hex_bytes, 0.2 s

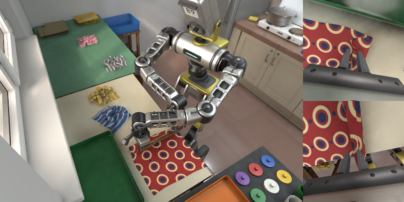R 127 853 616, 0 100 0, -49 0 87, 20. L -51 860 515, 0 100 0, -49 0 87, 20. Base. Camera 919, 0 72 70, 100 0 0

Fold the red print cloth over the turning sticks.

80978F808800800800CA97FF78F807800800800C9D800800800
